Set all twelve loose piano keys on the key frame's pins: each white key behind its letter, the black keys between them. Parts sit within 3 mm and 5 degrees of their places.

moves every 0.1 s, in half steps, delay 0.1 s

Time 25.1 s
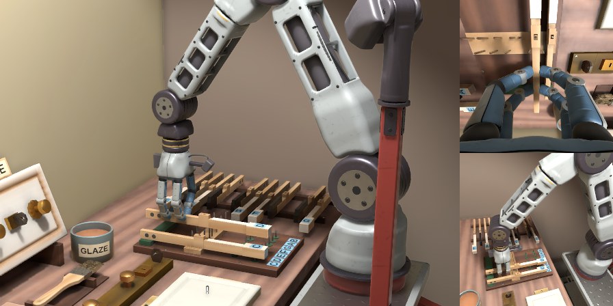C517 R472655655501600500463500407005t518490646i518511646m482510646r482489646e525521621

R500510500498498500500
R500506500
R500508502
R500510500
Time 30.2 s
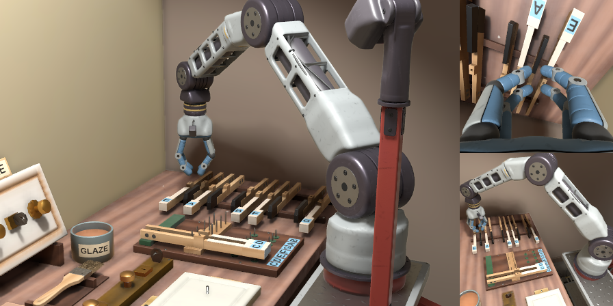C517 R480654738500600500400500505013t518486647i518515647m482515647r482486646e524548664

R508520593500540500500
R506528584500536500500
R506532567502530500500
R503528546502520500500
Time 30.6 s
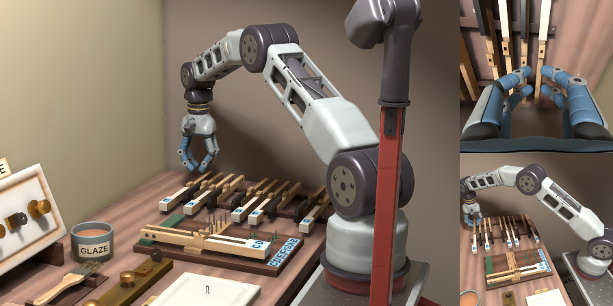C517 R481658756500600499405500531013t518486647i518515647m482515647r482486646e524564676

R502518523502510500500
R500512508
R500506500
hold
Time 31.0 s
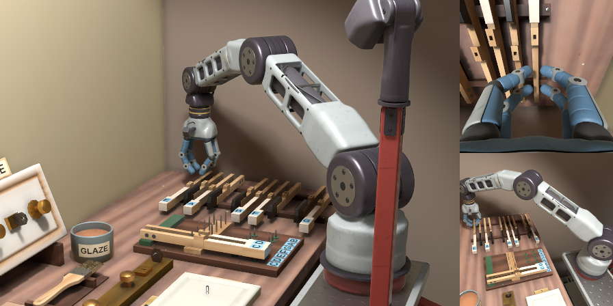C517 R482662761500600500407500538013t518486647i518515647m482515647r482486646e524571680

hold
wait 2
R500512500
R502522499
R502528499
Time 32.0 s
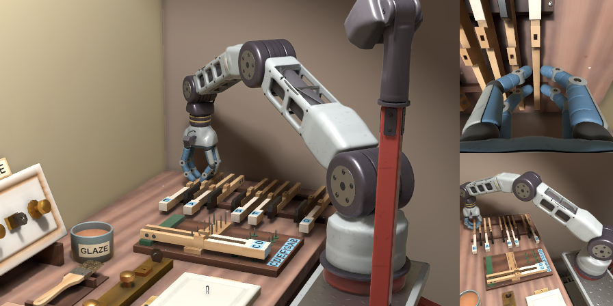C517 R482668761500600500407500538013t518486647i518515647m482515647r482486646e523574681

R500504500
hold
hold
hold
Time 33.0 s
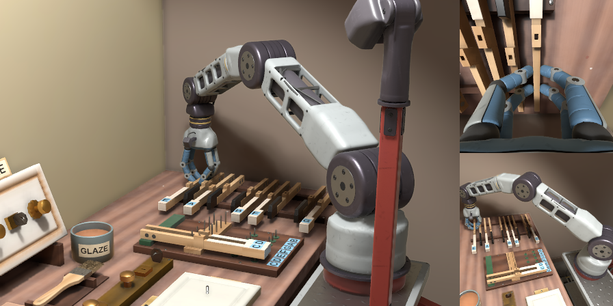C517 R482668761500600500407500538008t518489648i518513647m482512648r482488647e523574681

Rt500519490i500474486m500476486r500524487
Rt500520490i500473486m500474486r500525486
R500498500t500519490
R500492500t500518491
R500484500
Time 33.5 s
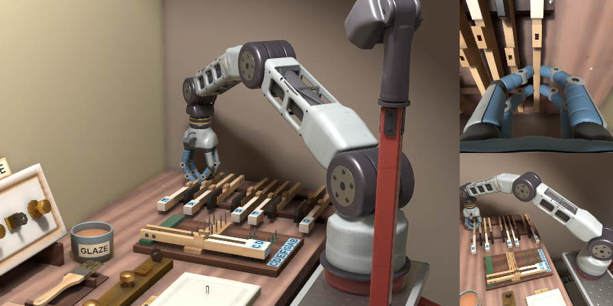C517 R482669761500600500407500538005t518491646i518512646m482511646r482489646e523574681

R500470500
R499458496
R499446481500492500500
R497444462498482500500
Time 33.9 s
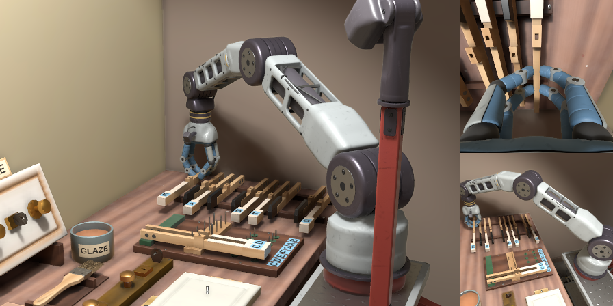C517 R482662760500600500407500537005t518490647i518512646m482511646r482490646e524569679

R496450441498472500500
R496462425500466500500
R495472414500462500500
R494482410498460500500
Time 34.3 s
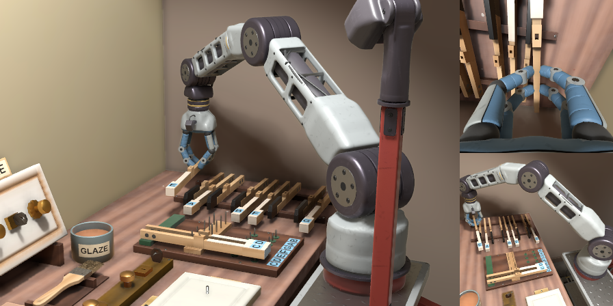C517 R481653750500600500402500521005t518490647i518512646m482511646r482490646e525557672

R493492412498460500500
R495496412500458500500
R493500412500458500500
R494500410498460500500
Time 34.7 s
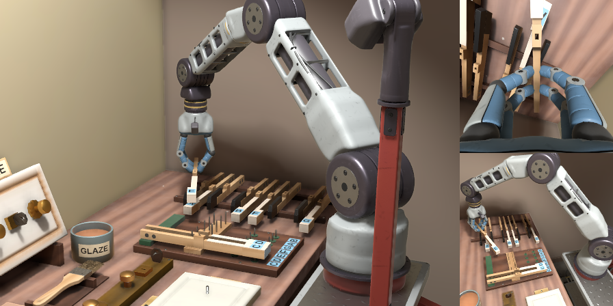C517 R480651732500600500400500492005t518490647i518512646m482511646r482490646e525544661

R493500412498460500500
R495500412498460500500
R495500412498460500500
R494500410498460500500
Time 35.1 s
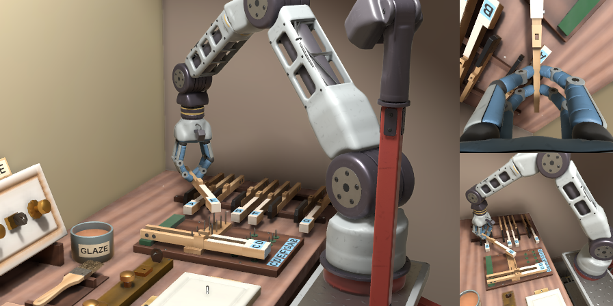C517 R479651711500600500408500461005t518490647i518512646m482511646r482490646e526533648

R493498412500458500500
R493500412500458500500
R495500412498460500500
R495500412498460500500
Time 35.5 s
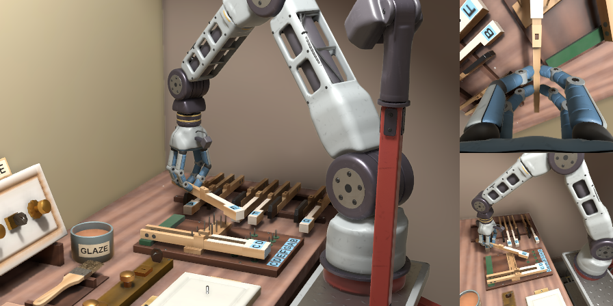C517 R477651696500600500421500439005t518490647i518512646m482511646r482490646e527529640

R495500412498460500500
R493502412498460500500
R493506414500460500500
R494508416500462500500
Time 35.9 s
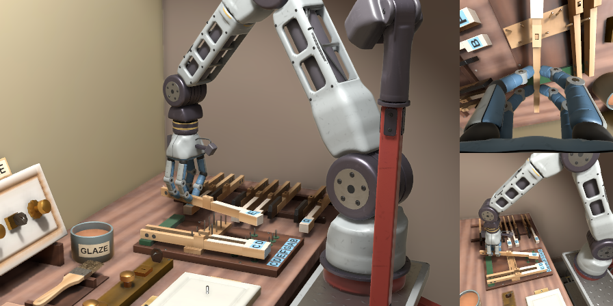C517 R476651677500600499441500419005t518490647i518512646m482511646r482490646e527524631

R497510431500468500500
R498510450498476500500
R499510473
R499508489498496500500
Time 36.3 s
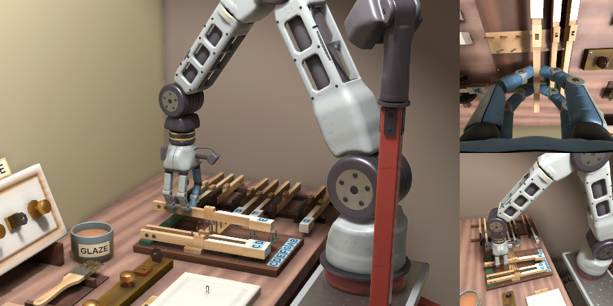C517 R475653663501600500462500408005t518490647i518512646m482511646r482490646e527521624

R498506500
hold
R500502502
hold
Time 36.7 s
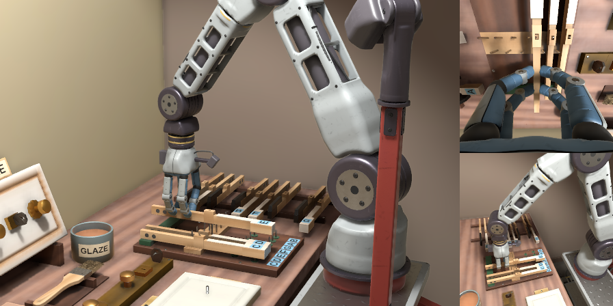C517 R475655662501600499463500407005t518490647i518512646m482511646r482490646e526522624

hold
hold
R500502500
R500504502500498498500
R500506502
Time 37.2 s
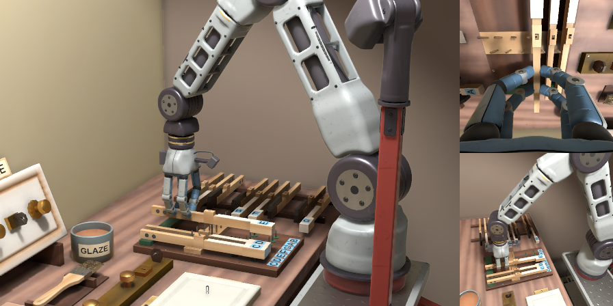C517 R475655662501600499463500407005t518490647i518512646m482511646r482490646e526522624

R500506500500498500500
R500506500
R500508500
R500510500
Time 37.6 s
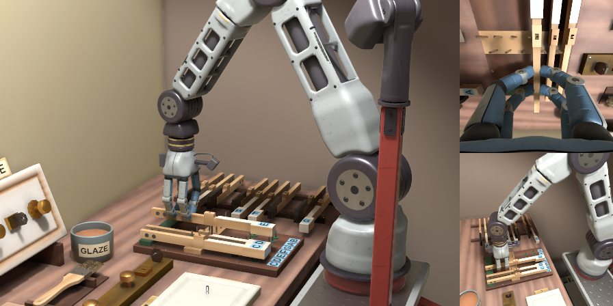C517 R475657662501600499464500407005t518490647i518512646m482511646r482490646e525523625

R500512500
R500512500
R500512500
R502510500501500502500
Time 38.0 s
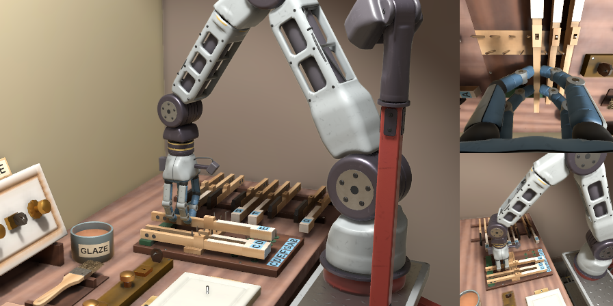C517 R475659662501600499464500407005t518490646i518512646m482511646r482490646e524524626

R502512500
R502512499501500502500
R500514500
R500510500501500502500
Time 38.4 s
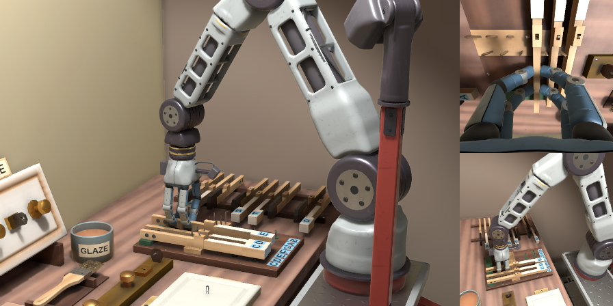C517 R475661662499600500464500407005t519491646i518512646m482511646r482490646e523524627

R500508500
hold
hold
hold
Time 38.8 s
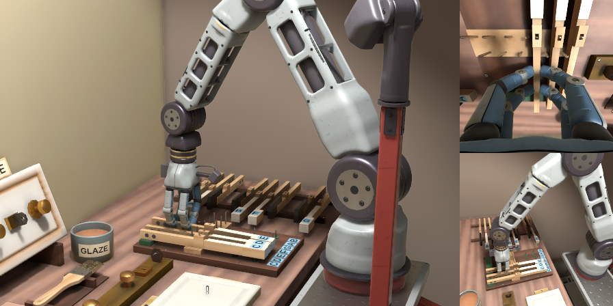C517 R475663662498600501464500407005t519491646i518512646m482511646r482490646e523525627

Rt500510496i500485494m500486494r500514494
Rt500501500i500498500m500498500r500502500
Rt500499500i500501500m500501500r500499500
hold
Rt500500499i500500499m500500499r500500499
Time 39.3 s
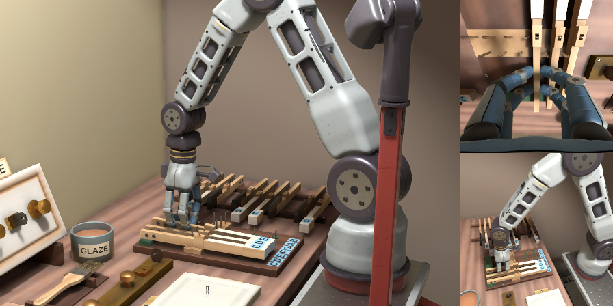C517 R475663662498600501464500407009t519489647i518514647m482513647r482488647e523525627

Rt500499499i500500499m500500499r500499499
Rt500496499i500503499m500503499r500497499
Ri500504500m500504500r500496500
Ri500503500m500503500r500497500
Ri500500501r500499500
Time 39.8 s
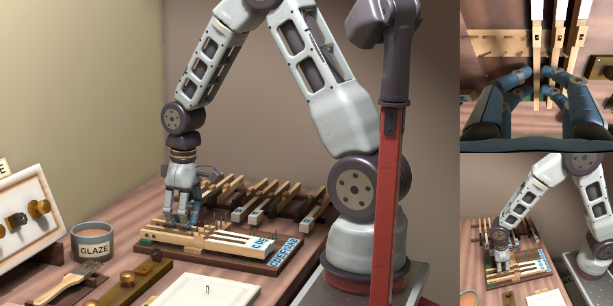C517 R475663662499600501464500407016t518485646i518517646m482515646r482485646e523525627

Ri500499500
Rr500500501
Rt500500501
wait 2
R500490500t500501500i500499500m500498501r500502500
R501478502t500504498i500495498m500496499r500506498
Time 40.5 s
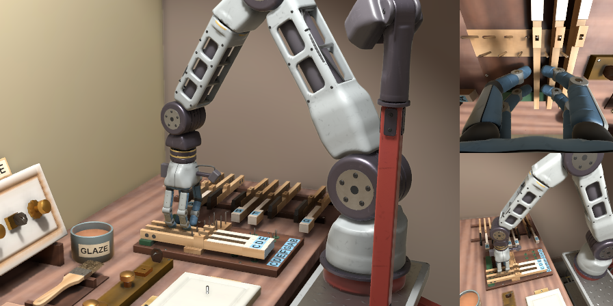C517 R475663662499600501464500407015t518484647i518516647m482516646r482484647e523525627

R511466513500508500500t500501500i500499500m500500501r500502500
R522464528500516500500m500499500
R536468546500528500500i500501501
R545476559500534500500r500499500
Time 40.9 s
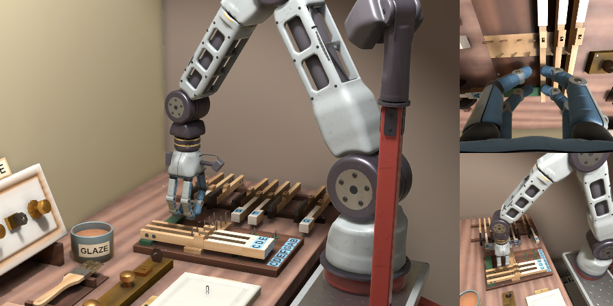C517 R479655667498600501455500411013t518486647i518514646m482514647r482486647e529521626

R554486565498540500500
R555494567500540500500
R555502567500542498500
R553500569500542498500
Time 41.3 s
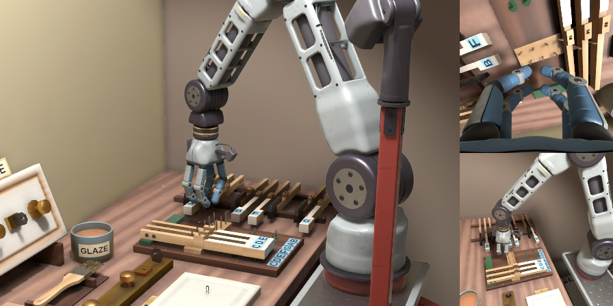C517 R489653679498600501434500425013t518485647i518514647m482514647r482486646e533521630

R553500569500542500500
R555500569500540500500
R555500567500540498500
R553500569500540498500
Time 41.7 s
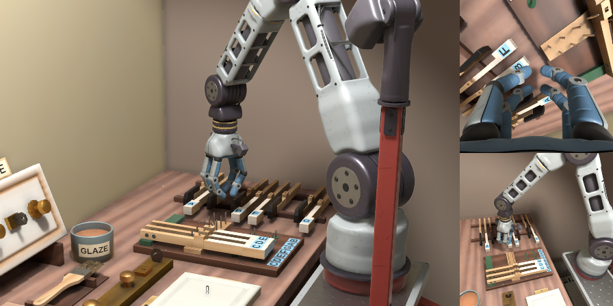C517 R500654693499600500415499447013t518485647i518514647m482514647r482486646e538522637

R553500567500542500500
R555500569500542500500
R555500569500540500500
R555500569500540498500
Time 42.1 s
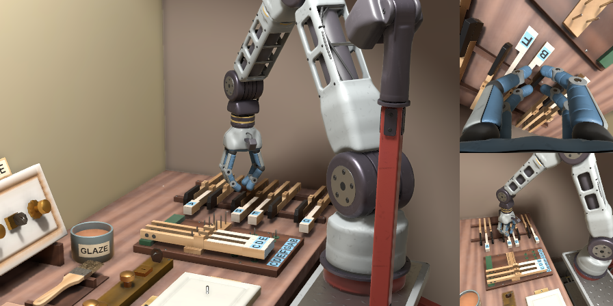C517 R511653707499600500403499474013t518485647i518514647m482514647r482486646e542525644

R553500567500540498500
R553500567500542500500
R555504569500542500500
R555510569500542500500
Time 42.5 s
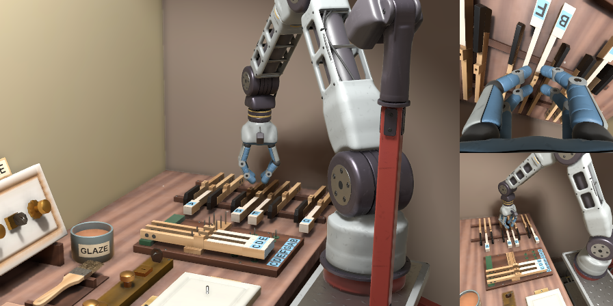C517 R522653721499600500400499503013t518485647i518514647m482514647r482486646e546528652

R553518567500540500500
R550524564500538500500
R542530554500530498500
R532528539500522498500
